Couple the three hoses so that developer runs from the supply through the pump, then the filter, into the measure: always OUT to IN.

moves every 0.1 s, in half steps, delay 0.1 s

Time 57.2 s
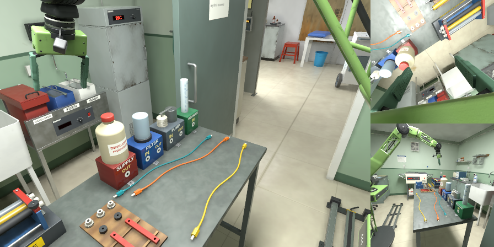C530 R415557394473596503424481437104e536470348

hold
R509500505500504500500
R521502512503512500500
R539504525504520501500
R553508537504528501500
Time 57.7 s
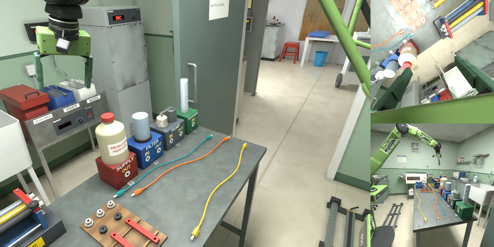C530 R417557396473596505422482440104e537469348

R558512549506534502500
R557514553506538502500
R555518553506538502500
R555518556506536505500
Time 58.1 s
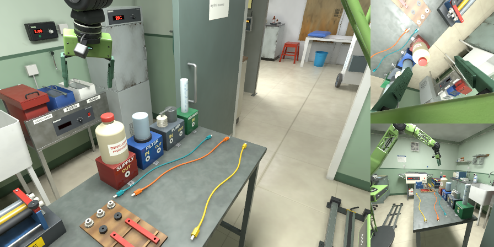C530 R429560405474595515410482460104e545465349

R555516556506536505500
R556516555507536508500
R553520555507536508500
R556518555505536509500
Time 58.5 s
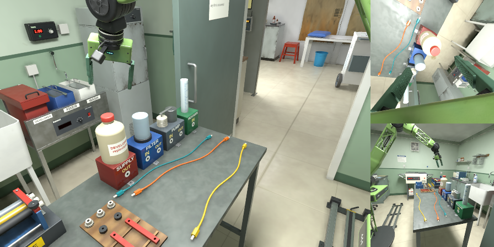C530 R443564419476593528403478489104e551462351

R556516555505536509500
R556518555506536512500
R554520551504536514500
R557520547504534514460
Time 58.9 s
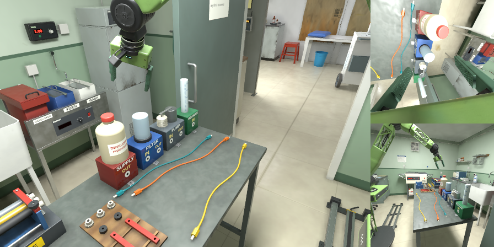C530 R453568430477590536405471511104e557460353

R555520546503534515460
R555518543502534517460
R555520541501532518460
R555524536499532520465
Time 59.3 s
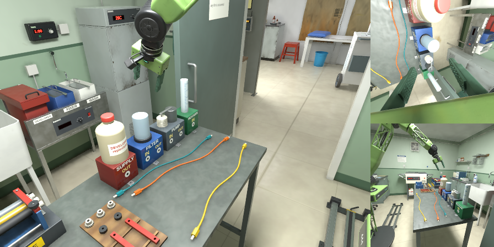C530 R465572440477587544415460534077e562458356

R555524533498532522500
R553526529498530522500
R553526524495528522500
R554526519493528522500
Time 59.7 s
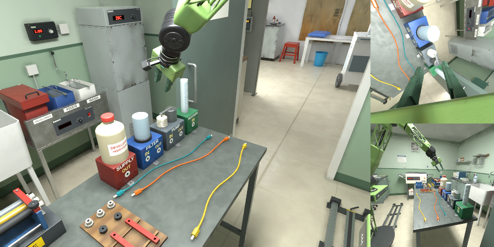C530 R477578447474583549433448553042e567457358

R553526514491528524500
R551528510489528524500
R549530503487528523500
R550532498487526523500
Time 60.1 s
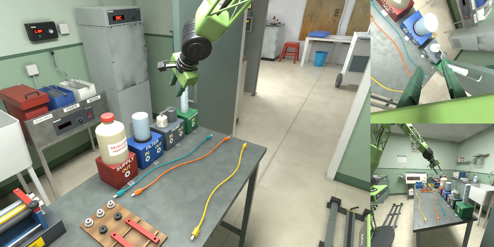C530 R489583451469581549456442569042e572455361

R547534492484524523500
R547532489480524522500
R545532485479524519500
R543532481479524519500
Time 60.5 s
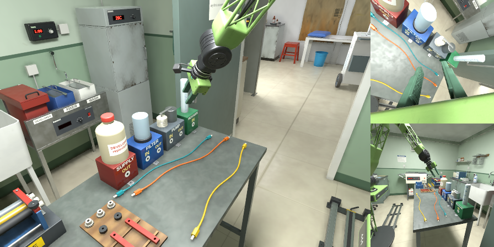C530 R500591449464582545483447583042e577455363

R541532474479522519500
R542532469476522517500
R541532464475522516500
R543532462472520516500
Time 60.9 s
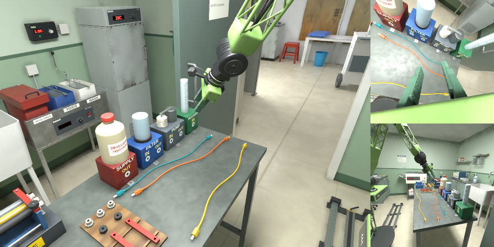C530 R509597444460583540503458591042e581454365

R542532459470520515500
R540530455470522512500
R537526453471522510500
R539524454471520510500
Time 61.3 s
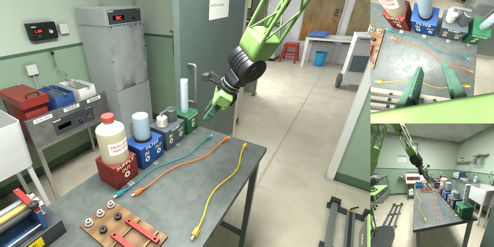C530 R519604434456586527524482595042e585453367

R535520459475516509500
R524516470481512505500
R513510480489508501500
hold
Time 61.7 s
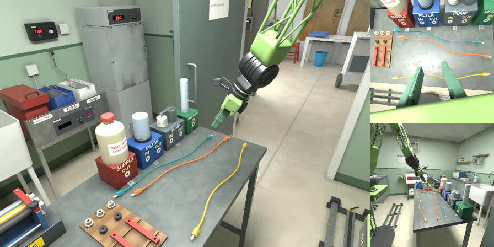C530 R525608426454587518535499594042e588453367

R500502497
hold
R500502500499500502500
hold
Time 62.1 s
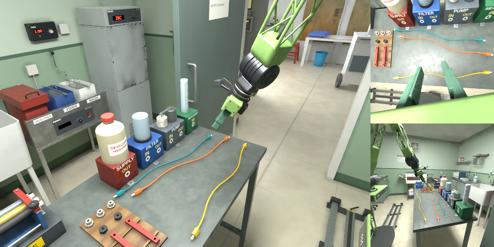C530 R525608426454587518536500593042e588453367

hold
B500497500
B500488500
B500475500
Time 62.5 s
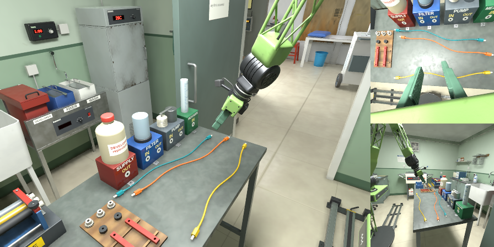C530 R525608426453587518536500593042e588453368

B500462500
B500452500
B500446500
B500444500
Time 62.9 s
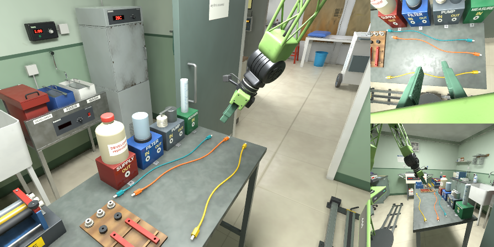C530 R534608438453587518536500593042e597453380

B500446500
B500451499
B500459499
B500471500
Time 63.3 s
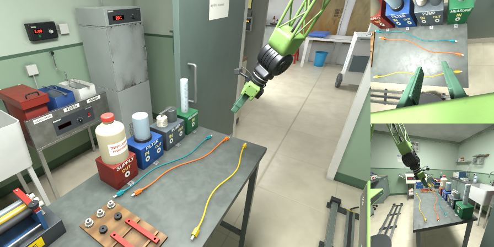C530 R549608460453587518536500593042e611453400

B500485500
hold
hold
hold
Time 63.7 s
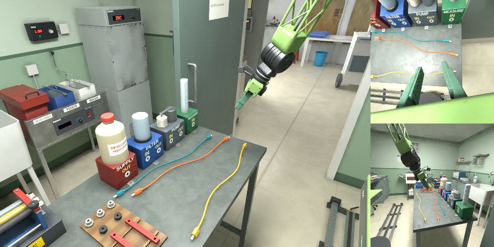C530 R553608465453587518536500593042e615453407

hold
hold
hold
R482508491500494500500
R462518480500488500500
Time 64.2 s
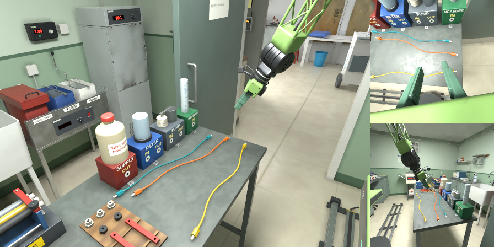C530 R552608464453587518536500593042e615453406

R439530467500482500500
R422536457500476500500
R412540451499472502500
R408542448500470503500
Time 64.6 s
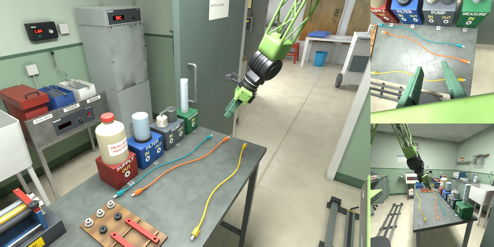C530 R538615456451587510521500598042e605457409

R411542448500470503500
R408542448499472502500
R409542451500472500500
R410542449502472501500
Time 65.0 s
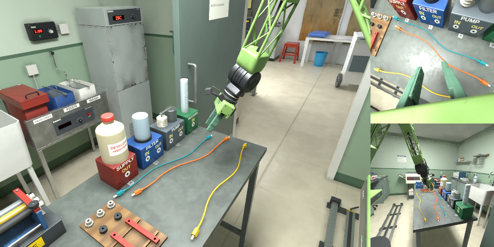C530 R518624445450586499499501600042e589464412

R411542448500472503500
R410542449499472502500
R412542451499472502500
R413542449499472502500
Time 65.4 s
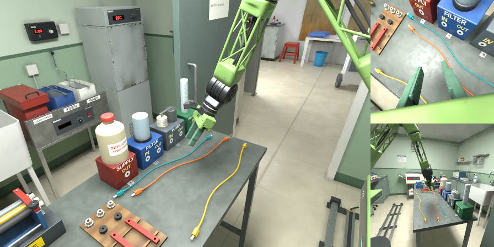C530 R501633435450586490480500598042e572474411

R413542449499472502500
R410542449500472503500
R410542449500474503500
R413540449500474500500
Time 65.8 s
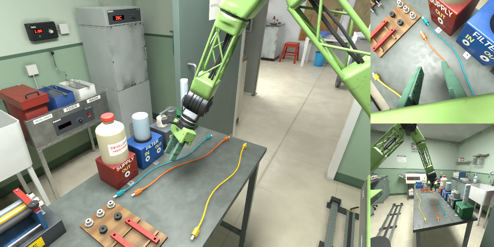C530 R479643422453586478457500590042e555485410

R417540453500474500500
R422538457499476502500
R440528466499482502500
R462518477499488502500
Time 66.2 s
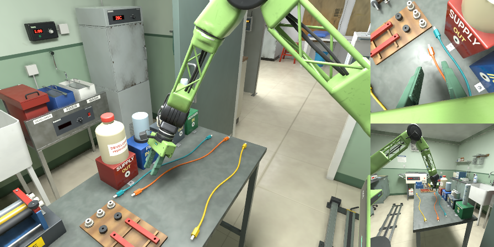C530 R463651413458586470443500582042e541496406

R483508489
R494502498
R500498500
hold
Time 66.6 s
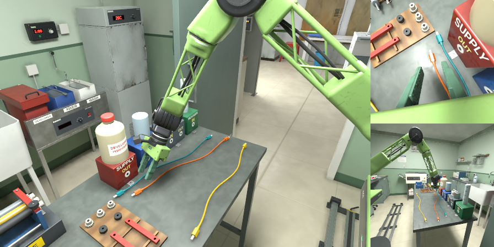C530 R458653410459585467438500579042e537500405

R499504502500500500494
R495512496500498500500
R489526491500496500500
R481544485500494500500
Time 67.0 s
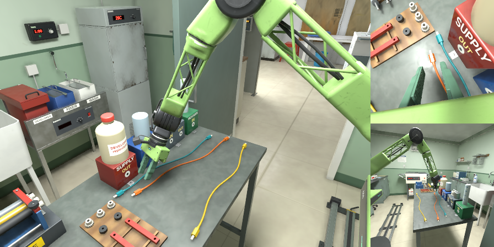C530 R457655410459585467438500578036e536501405

R476554481500492500493
R476552481502492501500
R481546482
R486534486500498500500
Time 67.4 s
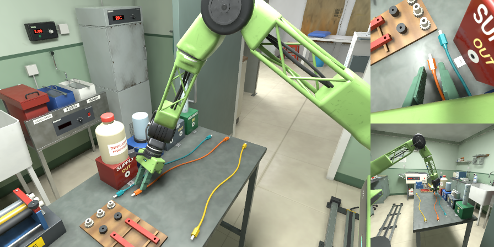C530 R452666406461585465434500575029e529510405

R489524491
R495510496
hold
hold
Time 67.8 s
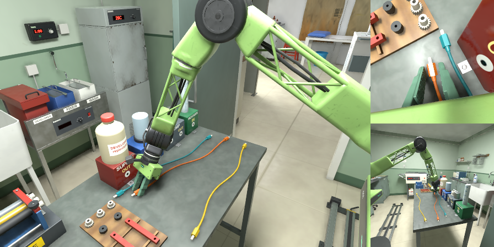C530 R450670404461585465433500574029e525514405

R500500500500500500471
hold
hold
hold
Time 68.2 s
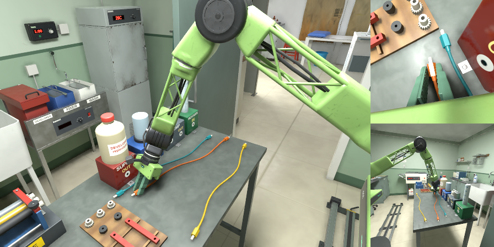C530 R450670404461585465433500574018e525514405

hold
hold
hold
hold
